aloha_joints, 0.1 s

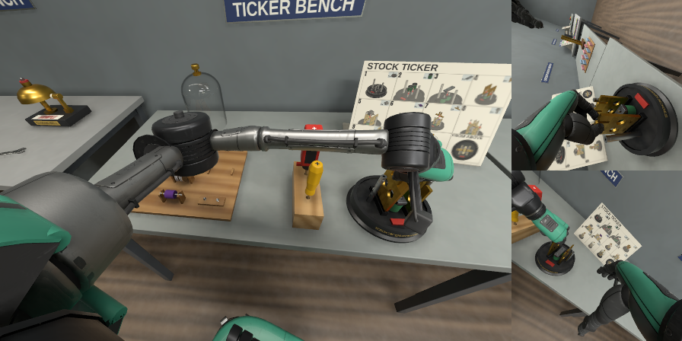R joints 19 73 26 120 88 -93 6, 417 -360 1098, 0 0 -100, 94 35 0, 96, tips 15 -12 123, 21 106 124, 4 106 125, -13 107 122, -28 104 102. L joints 85 14 -82 99 39 -63 8, 523 -136 951, 53 13 -84, -31 95 -5, 0, tips 15 -39 124, 17 -53 125, 6 -45 63, -10 -43 56, -22 -42 51. Torso joints 230. Base. Head 24 38. Camera 140 34 1282, 62 32 -72, 40 -92 -6
[1.476, 0.242, -1.423, 1.735, 0.681, -1.108, 0.148, 0.00, 0.015, -0.039, 0.124, 0.017, -0.053, 0.125, 0.006, -0.045, 0.063, -0.010, -0.043, 0.056, -0.022, -0.042, 0.051, 0.330, 1.279, 0.452, 2.093, 1.535, -1.628, 0.113, 1.00, 0.015, -0.012, 0.123, 0.021, 0.106, 0.124, 0.004, 0.106, 0.125, -0.013, 0.107, 0.122, -0.028, 0.104, 0.102, 0.230, 0.000, 0.000, 0.000, 0.413, 0.668]

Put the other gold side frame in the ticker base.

[1.460, 0.265, -1.416, 1.756, 0.649, -1.089, 0.176, 0.00, 0.020, -0.071, 0.107, 0.023, -0.021, 0.107, 0.006, -0.045, 0.063, -0.010, -0.042, 0.056, -0.021, -0.041, 0.051, 0.330, 1.279, 0.452, 2.095, 1.536, -1.628, 0.114, 1.00, 0.015, -0.012, 0.123, 0.021, 0.106, 0.124, 0.004, 0.106, 0.125, -0.013, 0.107, 0.122, -0.028, 0.104, 0.102, 0.230, 0.000, 0.000, 0.000, 0.412, 0.668]
